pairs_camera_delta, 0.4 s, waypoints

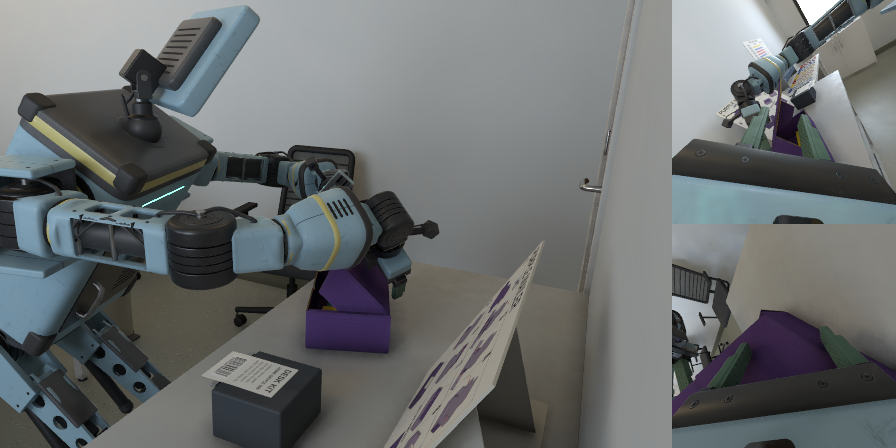R 95 95 1103, 5 50 87, 45 76 -46, 96. L -23 -40 1194, -11 28 -95, -66 70 28, 41. Base. Camera 510, 4 -96 -29

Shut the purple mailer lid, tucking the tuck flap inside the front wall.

R: position x=+0 y=+0 z=+0 rotation rx=+0.0 ry=+0.0 rz=+0.0 | L: position x=-4 y=+4 z=-48 rotation rx=+0.6 ry=-2.3 rz=+3.2 grip=-14 | base forward=+0 left=+0 turn_left=+0.0
